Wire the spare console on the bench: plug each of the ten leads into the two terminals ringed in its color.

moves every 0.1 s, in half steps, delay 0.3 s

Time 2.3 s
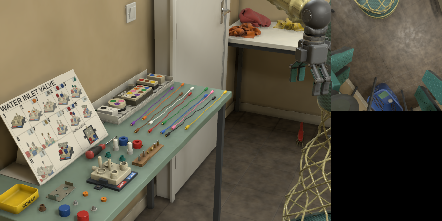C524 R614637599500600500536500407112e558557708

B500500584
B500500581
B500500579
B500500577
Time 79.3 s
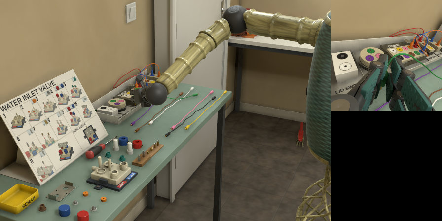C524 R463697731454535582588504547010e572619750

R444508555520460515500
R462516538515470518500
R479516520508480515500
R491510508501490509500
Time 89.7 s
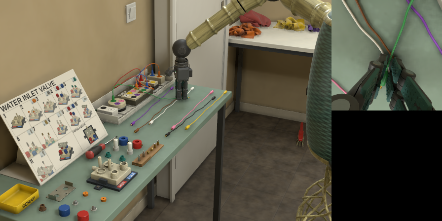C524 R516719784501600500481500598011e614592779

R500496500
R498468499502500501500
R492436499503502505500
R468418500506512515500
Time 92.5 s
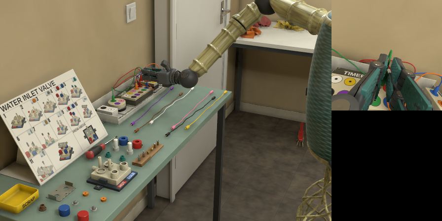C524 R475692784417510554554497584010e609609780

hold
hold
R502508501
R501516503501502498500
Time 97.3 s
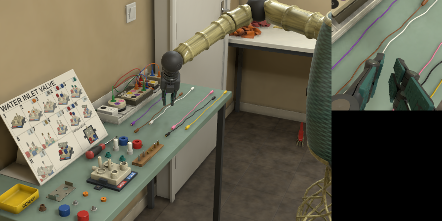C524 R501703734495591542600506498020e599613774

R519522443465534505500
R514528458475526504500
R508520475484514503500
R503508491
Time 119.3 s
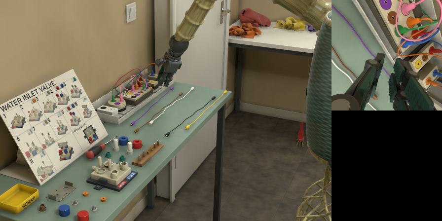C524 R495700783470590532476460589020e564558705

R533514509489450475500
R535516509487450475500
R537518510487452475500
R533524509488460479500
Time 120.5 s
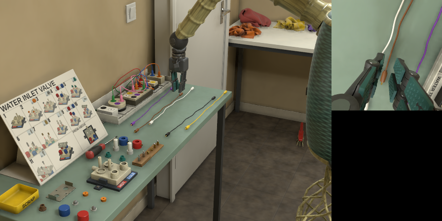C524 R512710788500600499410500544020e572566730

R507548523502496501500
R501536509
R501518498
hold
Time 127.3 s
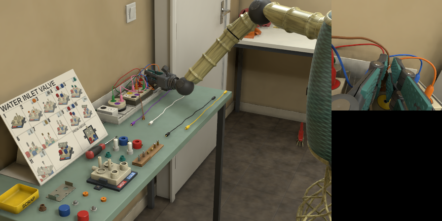C524 R476704814425500566566500575010e602617776

R501502498498500499500
R501500498
R501500498500498500500
hold
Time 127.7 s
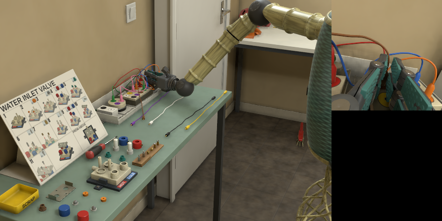C524 R476705814425500566566500575010e602618776

hold
R499500497498500499510
hold
R501498498500500500500
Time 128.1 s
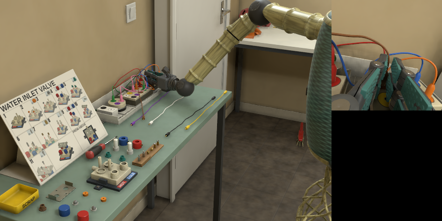C524 R476705814424499565565500576010e602618776

hold
R500498500
hold
hold
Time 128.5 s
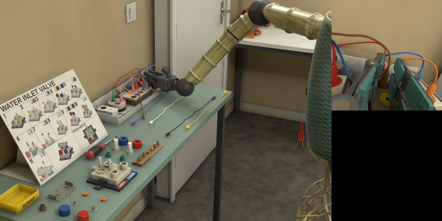C524 R476705814424500565565501576020e602618776

hold
hold
hold
hold
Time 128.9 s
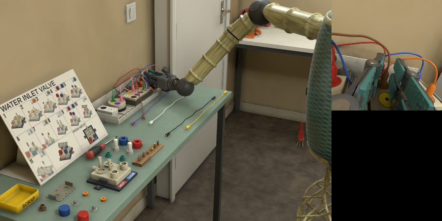C524 R476705814424500565565501576020e602618776

hold
hold
hold
hold
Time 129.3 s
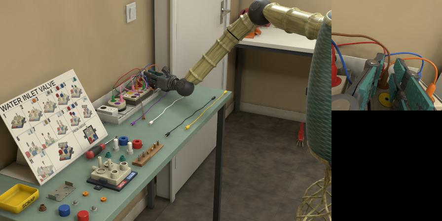C524 R476705814424500565565501576020e602618776

hold
hold
hold
hold
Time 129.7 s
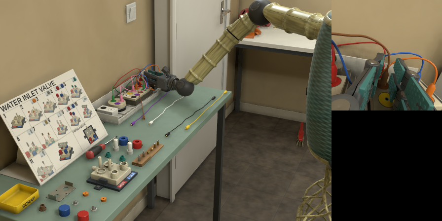C524 R476705814424500565565501576020e602618776

hold
hold
R520480479498500499500
R535460459495502496500
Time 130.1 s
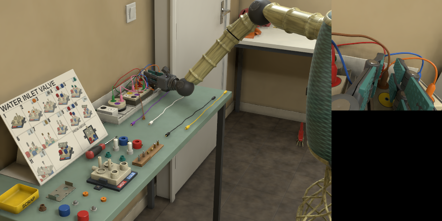C524 R476705814424500565565501576020e602618776

R527442444484508486500e528420509
R509436435470512475500e516400497
R493434430460516468500e510396489
R489438431457518465500e515422492
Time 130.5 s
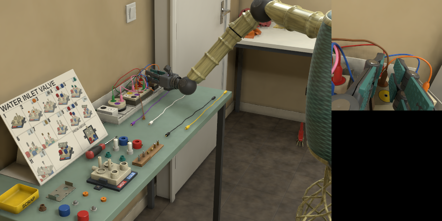C524 R480702810425502566566501575020e606613778

R489440431458518463500e519456500
R488444433457516465500e516480503
R485452430454516466500e496480492
R485462425454518466500e472472476
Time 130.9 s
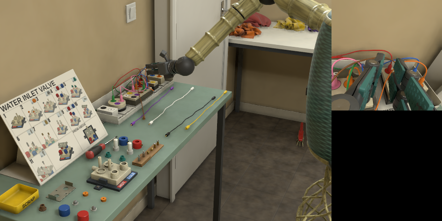C524 R480689796436534569574505567020e609594777

R485476419454522468500
R485496413453524470500e442480458
R484522408452526474500
R483546406451530477500
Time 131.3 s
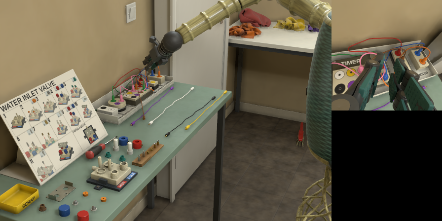C524 R478679782457569559583504555020e609589776

R485574406452532480500
R484590408457534484500
R486594413462532487500
R486584422465528491500
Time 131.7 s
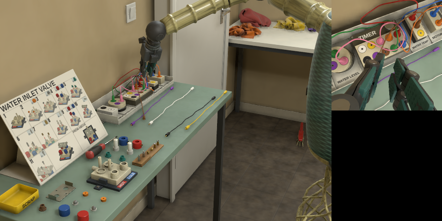C524 R476681765479589540592504540020e596590768

R490568440471520492500
R494554456478514495500
R497532476488508498500
R499512489
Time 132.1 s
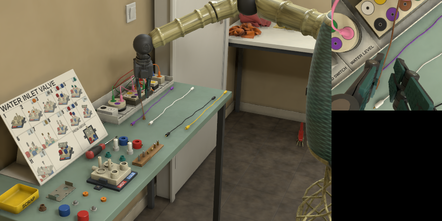C524 R472702744498599510599501513020e585605762

hold
R500498500499500502500
hold
hold
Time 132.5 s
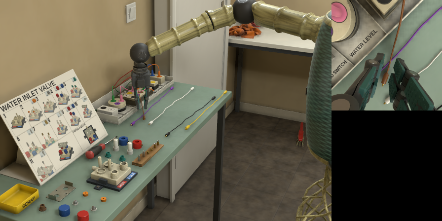C524 R471709738501600500600499507020e582612760

R507514485
R514534469
R514544469
R507542485
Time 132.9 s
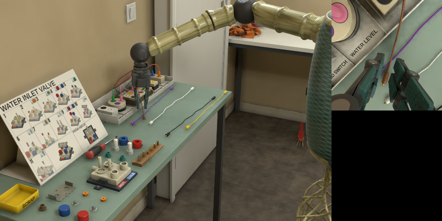C524 R471709738500600500600500507020e583612761

R501526496
R501510498
hold
hold
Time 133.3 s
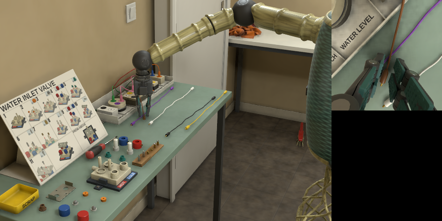C524 R473717733500600500600500506020e582615760

hold
R500500500500498500480
hold
hold
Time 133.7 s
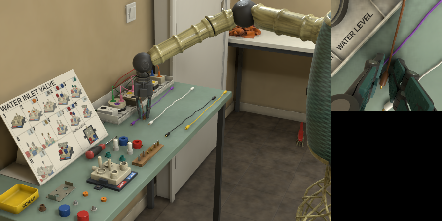C524 R474719733500600500600500506020e582615760

hold
R500496500
R499470502
R499438508504498501500
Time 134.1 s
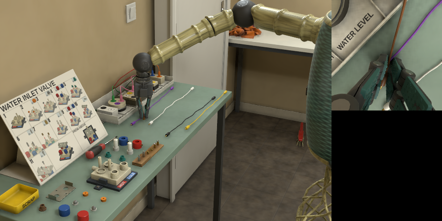C524 R473719733500600500600500507010e582615760

R495418528513484506500
R490418549524470510500
R484422566532462513500
R482426574536458512500
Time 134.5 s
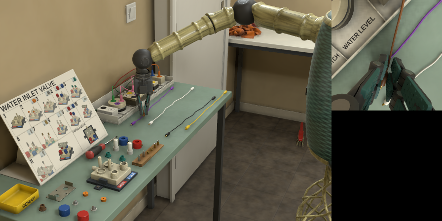C524 R473715734500600500600500507010e583612761

R482426574537458514500
R484428573537458514500e534456518
R488434570539460517500
R489444566538462519500
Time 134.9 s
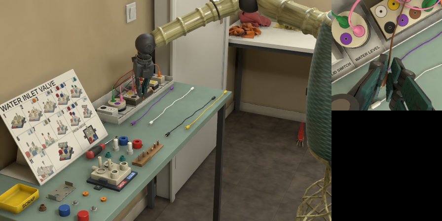C524 R470696748488597520594505534010e588599763

R491456558539464523500
R496470551539468528500
R501486542540474532500
R504500533537478535500e534504524
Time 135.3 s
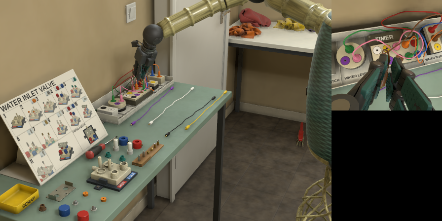C524 R467682763468586539579502562010e596590767

R507516523534484537500
R510526514530488537500
R513534511529490539500
R514540509530490542500
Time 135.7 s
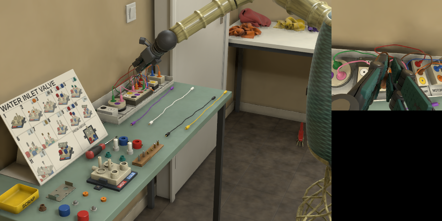C524 R467678773441562552565498576010e604587772

R514546509530490544500
R510558508526490542500
R506566506521490539500
R501562504512492527500
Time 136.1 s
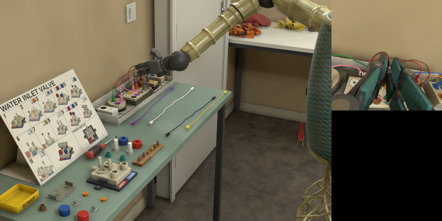C524 R470684776424531557559497581010e609601778

R499548502504496514500
R500524500
R501506498499500502500
hold
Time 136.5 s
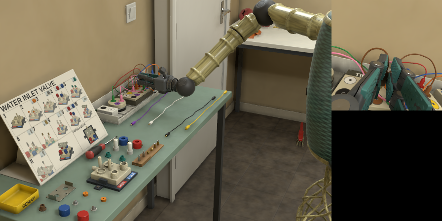C524 R471695777416504554554499584010e608620780

hold
R500508500
R500514500
R500516500503500499500
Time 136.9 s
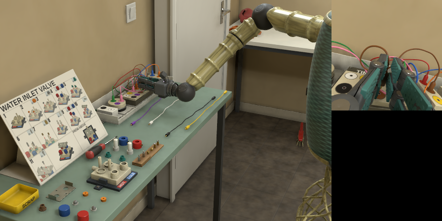C524 R471700777415500553553501585010e607623779

R498514499
R499514497
R500518500499502497500
R500528500497500497500
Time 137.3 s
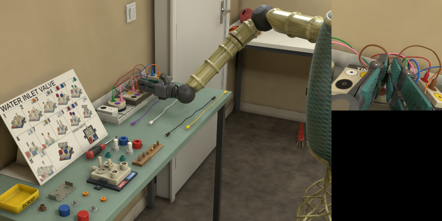C524 R471702777415500553553500585010e606625779

R500534500496500494500
R500534500
R500524500
R500516500499500497500
